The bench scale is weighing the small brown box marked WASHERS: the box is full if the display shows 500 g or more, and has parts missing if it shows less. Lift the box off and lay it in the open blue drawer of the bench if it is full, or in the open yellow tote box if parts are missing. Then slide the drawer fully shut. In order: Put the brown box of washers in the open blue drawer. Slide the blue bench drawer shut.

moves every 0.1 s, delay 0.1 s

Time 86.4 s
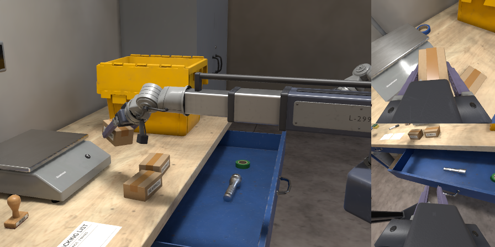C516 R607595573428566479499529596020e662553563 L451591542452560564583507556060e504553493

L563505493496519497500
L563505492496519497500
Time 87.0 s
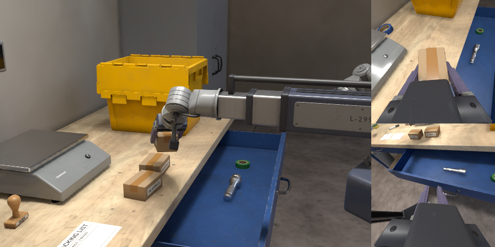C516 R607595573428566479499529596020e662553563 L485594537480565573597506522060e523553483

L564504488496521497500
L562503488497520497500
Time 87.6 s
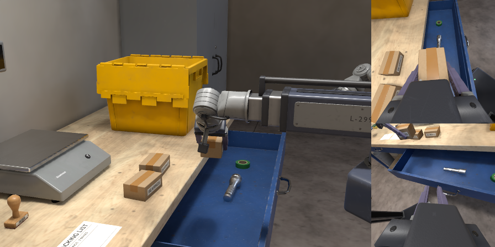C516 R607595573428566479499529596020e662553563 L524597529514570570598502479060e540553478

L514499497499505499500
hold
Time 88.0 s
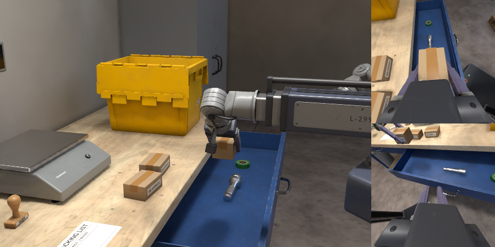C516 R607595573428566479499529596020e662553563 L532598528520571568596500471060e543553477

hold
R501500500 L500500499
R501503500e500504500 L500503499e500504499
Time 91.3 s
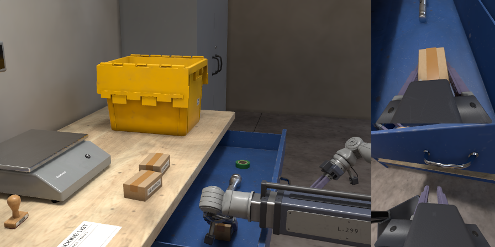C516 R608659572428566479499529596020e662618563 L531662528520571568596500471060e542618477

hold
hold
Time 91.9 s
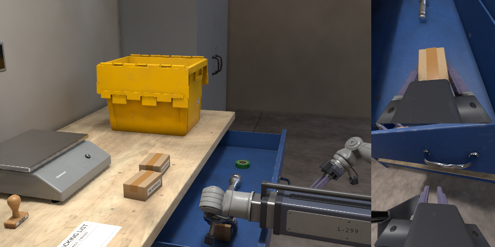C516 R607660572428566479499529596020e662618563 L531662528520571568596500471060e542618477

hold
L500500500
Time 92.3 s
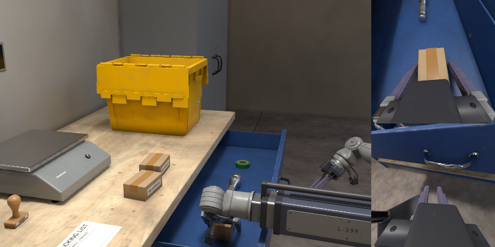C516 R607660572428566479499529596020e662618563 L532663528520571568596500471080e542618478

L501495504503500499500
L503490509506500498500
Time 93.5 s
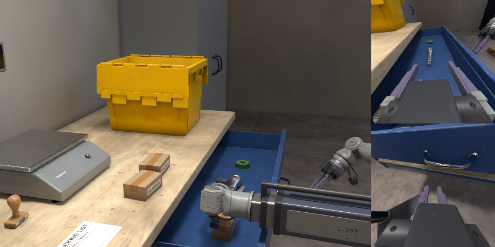C516 R607659573428566479499529596020e662618563 L536633544528524593596500471080e542618478

R472496506501501503500 L502458505519500495500
R465497508 L501457502519500494500
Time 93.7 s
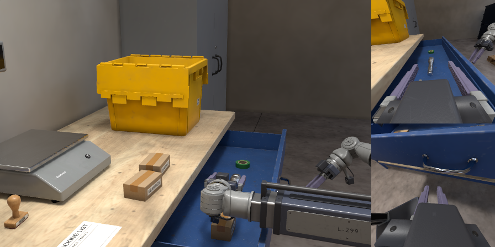C516 R602659574427565479498529596020e660618564 L537625545528511595596500471080e542618478

R465498509 L500457499519500494500
R467499510 L499458497519500495500
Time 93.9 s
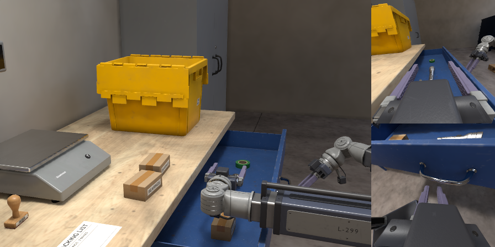C516 R595658575426564480499528596020e655618565 L537617545529498596596500471080e542618478

R465499511 L499462496517500495500
R457498513 L499468495514500496500
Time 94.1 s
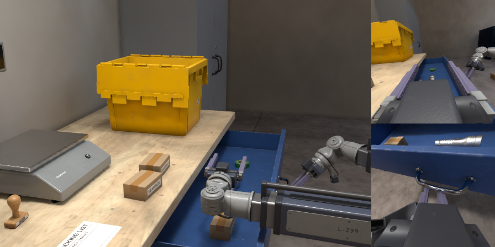C516 R590659577426565480499528596020e649618567 L537609545528485595596500471080e542618477

R449498516 L498476495511500497500
R445498517 L499482496508500498500
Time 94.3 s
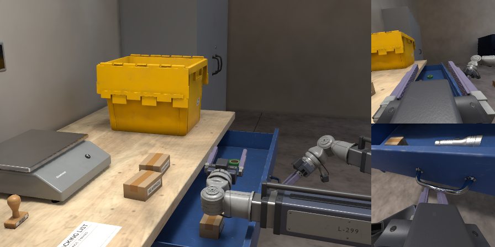C516 R581659580426565480499529596020e643618570 L536603544528476593596500472080e543618477

R443498517 L499490498
R442498518500500501500 L500496499502500499500
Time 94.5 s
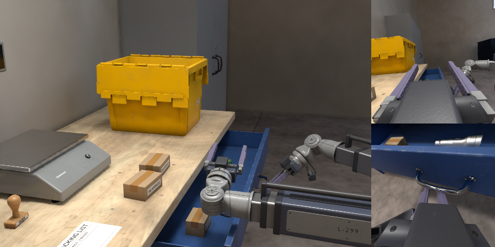C516 R570659583426565480499529596020e633618574 L536600543527471592596500472080e542618477

R443498518
R444498518 L500499500
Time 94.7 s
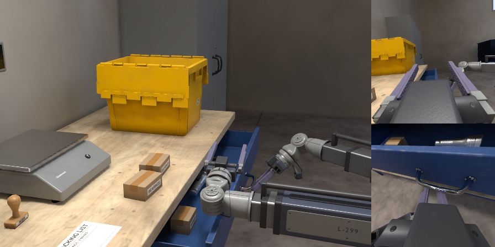C516 R558659586427565479499529596020e623618578 L536600543527471592596500472080e542618478

R444498518
R444498518
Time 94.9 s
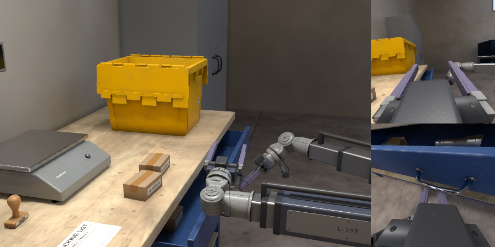C516 R547659589427565479498529596020e613618583 L536600543527471592596500472080e542618477

R447498517
R453498515
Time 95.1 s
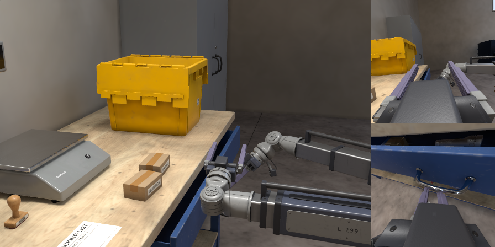C516 R536659593427565479498529596020e602618586 L536600543527471592596500472080e542618478

R463498512
R472498510
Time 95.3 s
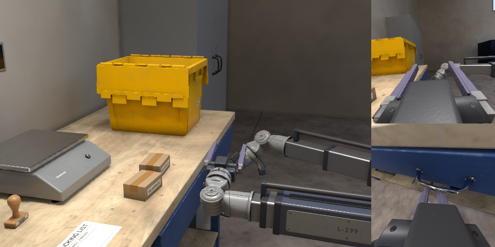C516 R527659595427565479498529596020e593618590 L536600543527471592596500472080e542618478

R478498508
R481498507
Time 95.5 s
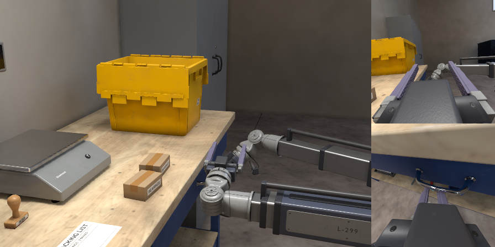C516 R523659596427565479498529596020e588618592 L536600543527471592596500472080e542618478

R483498507
R485498506
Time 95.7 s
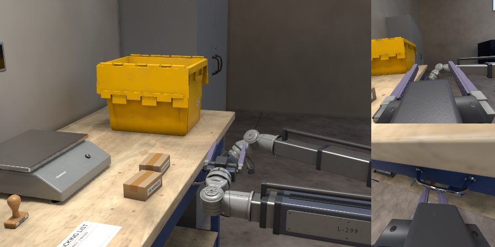C516 R518659598426565479499529596020e584618593 L536600543527471592596500472080e542618478

R492498504
hold
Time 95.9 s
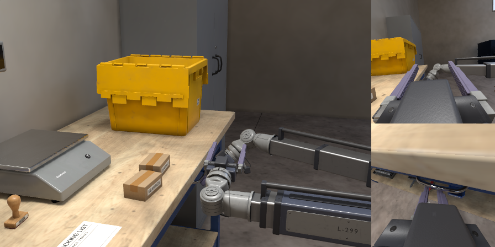C516 R515658599426564480499529596020e581618595 L536600543527471592596500472080e542618478

hold
R508499499500500501540
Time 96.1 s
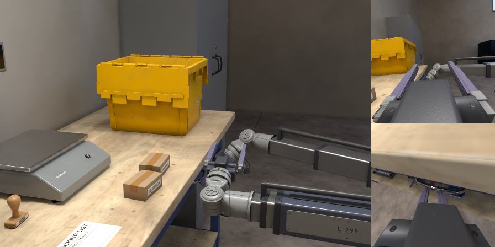C516 R515658599426564480499529596020e580618595 L536600543527471592596500472080e542618478

R517499496500500501540
R528499493500500500540
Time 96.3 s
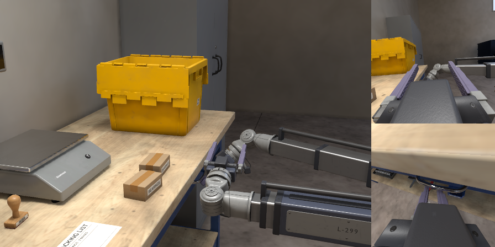C516 R517658599426564480498529596020e581618595 L536600543527470592596500472080e542618478

R535499491500500500540
R538499490500500500540
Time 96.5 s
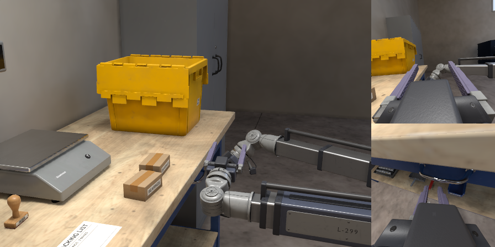C516 R523658597426564480498529596028e586618593 L536600543527470592596500472080e542618478

R536499489500500500540
R528499491500500500539 L501499500
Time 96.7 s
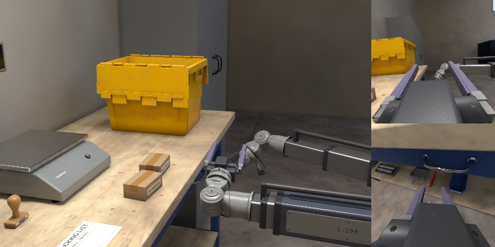C516 R530658595426564480498529596046e593618591 L536600543527470592596500471080e542618478

R520499493
R510499496
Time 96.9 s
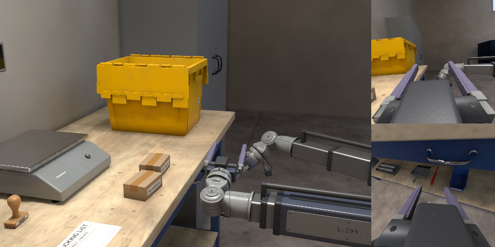C516 R536658593425564480499529596064e599618588 L536600543527470592596500472080e542618478

hold
hold
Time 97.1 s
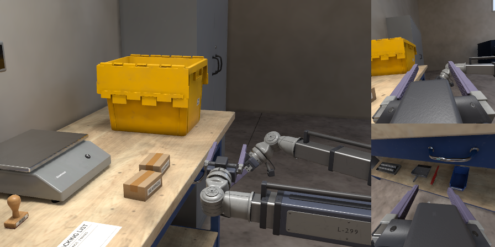C516 R537658592425564480498529596080e601618587 L536600543527470592596500472080e543618478

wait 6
R500499501
hold
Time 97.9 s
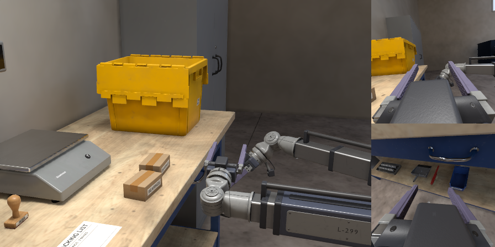C516 R537658593426564480498529596080e601618587 L536600543527470592596500471080e543618478

hold
hold
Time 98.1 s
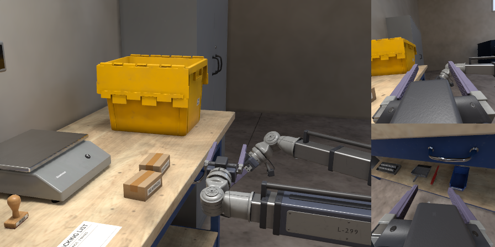C516 R537658593426564480498529596080e601618587 L536600543527470592596500472080e543618478

hold
hold
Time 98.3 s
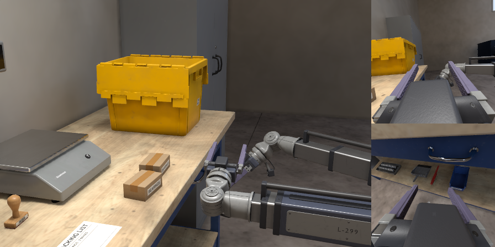C516 R537658593426564480498529596080e601618587 L536600543527470592596500472080e543618478

hold
hold
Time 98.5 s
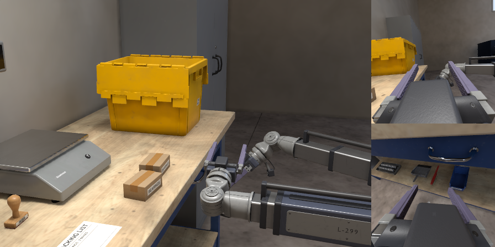C516 R537658593426564480498529596080e601618587 L536600543527470592596500472080e543618478

hold
hold
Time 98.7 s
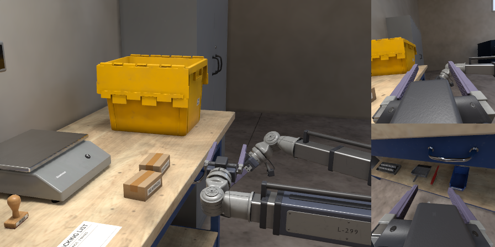C516 R537658593426564480498529596080e601618587 L536600543527470592596500472080e543618478

done
